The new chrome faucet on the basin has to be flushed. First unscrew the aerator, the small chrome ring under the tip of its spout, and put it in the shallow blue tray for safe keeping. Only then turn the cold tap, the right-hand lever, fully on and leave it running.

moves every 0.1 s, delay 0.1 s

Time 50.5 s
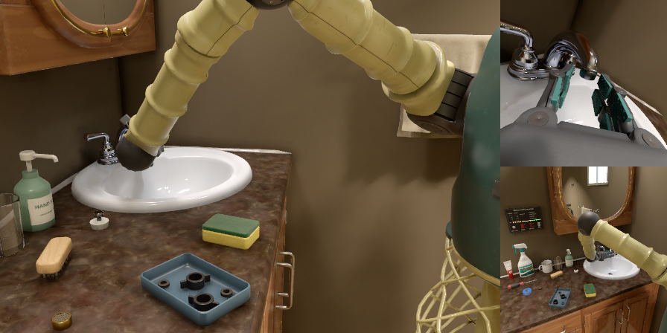C518 R430579548477520595595485526045e509482435

R502499500495480503500e520531452
R502499500496483502500
R503499500497487501500
R504499502498488502500e497474520
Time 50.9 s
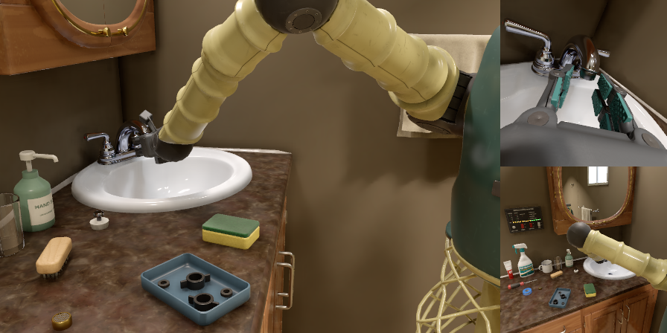C518 R431578547451524584585490552045e515490422

R502500503497488502500e493457540
R500500500497487502500
R500500500497483503500
R501499501496479503500
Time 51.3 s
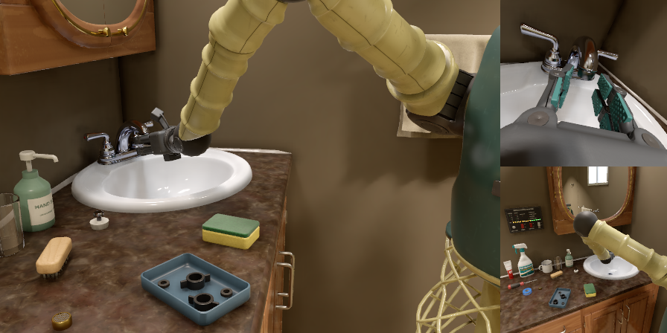C518 R431578548436526572574495567045e512473440

R501500502495476503500
R500500502495473504500
R500500501494471505497
R501500502493470505500
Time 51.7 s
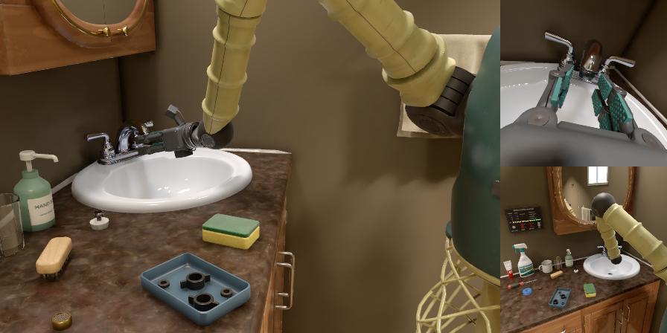C518 R432578548414526543545503589045e508458474

R501499503494469505497
R500499503494467505500
R500500503494467505500e488510567
R501500504493467506500
